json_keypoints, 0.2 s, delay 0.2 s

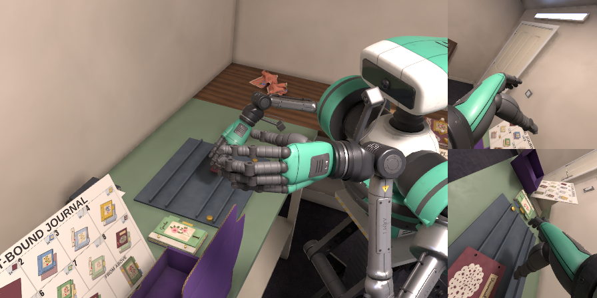R 304 -435 132, 25 -31 -92, 66 75 -7, 96, tips 3 -3 124, 21 129 107, 4 131 108, -12 131 105, -30 123 86. L 499 179 610, 73 -67 -11, -68 -70 -22, 96, tips 15 12 123, 21 -106 124, 4 -106 125, -13 -107 122, -28 -104 102. Base. Camera 708 705 979, -27 -79 -56, -96 28 6
{"right": {"points": [274.4, -397.9, 241.8, 265.7, -478.0, 135.6, 342.7, -391.5, 127.5], "thumb": [3.1, -2.9, 124.0], "index": [20.9, 129.2, 107.4], "middle": [3.8, 130.6, 108.1], "ring": [-12.2, 130.9, 104.7], "little": [-30.4, 122.7, 86.2]}, "left": {"points": [411.4, 260.1, 622.6, 459.9, 138.6, 596.8, 538.5, 219.9, 622.9], "thumb": [15.1, 12.0, 123.1], "index": [21.1, -105.6, 124.2], "middle": [4.0, -106.2, 125.3], "ring": [-12.6, -106.9, 121.5], "little": [-28.1, -104.4, 102.2]}, "base": [0.0, 0.0, 0.000]}

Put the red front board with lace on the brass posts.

{"right": {"points": [241.3, -469.4, 208.3, 206.6, -535.4, 97.8, 279.2, -446.2, 82.6], "thumb": [-0.9, -2.9, 123.0], "index": [20.9, 128.7, 107.5], "middle": [3.9, 130.7, 108.1], "ring": [-12.1, 131.1, 104.6], "little": [-30.3, 122.8, 86.1]}, "left": {"points": [411.9, 259.7, 622.5, 460.4, 138.3, 596.7, 539.0, 219.6, 622.7]}}
